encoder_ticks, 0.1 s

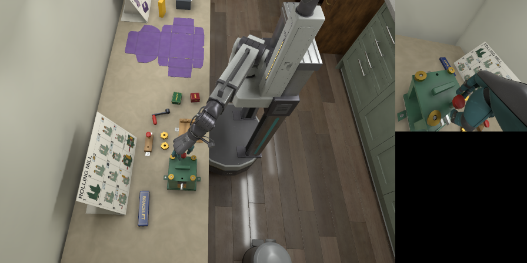R joints -61 99 83 -20 -69 36, 407 551 205, -2 -1 -100, 89 46 -2, 34, tips 16 22 122, 25 71 124, 6 71 123, -8 28 68, -17 30 59. Torso joints 704. Base. Camera 429 1041 1370, -7 -47 -88, -100 3 6
1355,3170,83,1819,1262,2454,34,16,22,122,25,71,124,6,71,123,-8,28,68,-17,30,59,704,0,0,2048

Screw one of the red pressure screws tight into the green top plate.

1421,3172,73,2062,1336,2039,35,16,23,122,24,72,123,6,72,123,-9,30,74,-17,31,65,704,0,0,2048
